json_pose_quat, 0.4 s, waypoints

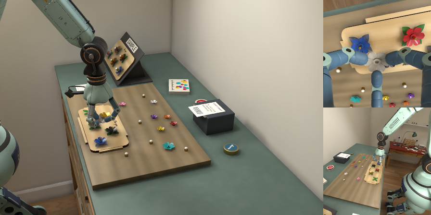R 348 -119 93, 0 0 -100, 65 76 0, 29, tips 0 -24 132, 20 11 132, -18 10 132. Base. Camera 172 -1209 761, 30 82 -49, 94 -33 1
{"arm": {"position": [0.348, -0.119, 0.093], "rotation": [0.002, 0.346, 0.938, 0.000], "gripper": 0.029, "thumb": [0.000, -0.024, 0.132], "index": [0.020, 0.011, 0.132], "middle": [-0.018, 0.010, 0.132]}, "base": [0.000, 0.000, 0.000]}

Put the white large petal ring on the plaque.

{"arm": {"position": [0.341, 0.041, 0.091], "rotation": [-0.002, 0.253, 0.968, 0.003], "gripper": 0.014, "thumb": [0.000, -0.022, 0.131], "index": [0.015, 0.008, 0.130], "middle": [-0.014, 0.008, 0.130]}}
